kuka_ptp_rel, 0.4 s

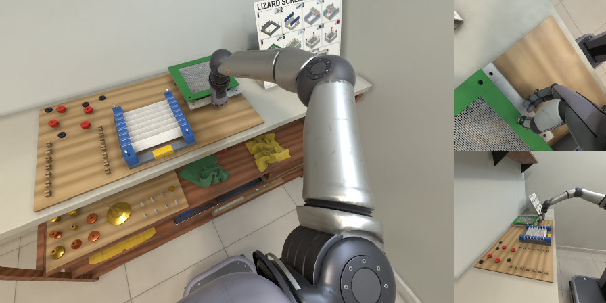R joints 114 36 42 69 113 50 23, 661 -257 934, 84 0 -55, -55 0 -84, 15, tips 13 25 104, 20 53 105, 5 53 105, -8 34 55. Torso joints 753. Base. Head -27 56. Camera 115 -34 1415, 50 -25 -83, -45 -89 0

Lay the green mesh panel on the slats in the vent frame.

PTP_REL {A1 -2.76, A2 -2.26, A3 1.78, A4 -5.91, A5 1.88, A6 1.34, A7 -3.04}
